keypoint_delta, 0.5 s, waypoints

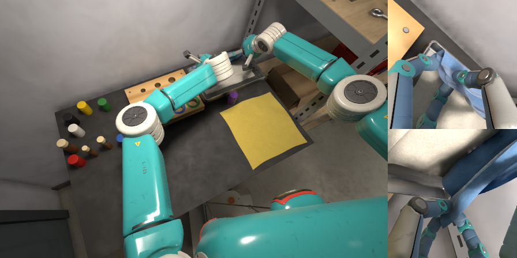R 240 568 623, -9 79 61, -35 -60 72, 1, tips 0 -9 120, 101 0 103, 0 6 119, -28 0 124. L 50 570 530, -20 72 67, -32 -69 65, 0, tips 0 9 121, 30 0 124, 0 -5 119, -98 0 107. Base. Camera 642, 3 91 40, 100 -4 0

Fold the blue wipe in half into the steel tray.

R506507489510516472512525468t500506497i499500501m500490494r500500500 L511506487501524476503520473t500493496i500500500m500509495r500500499 B499500500
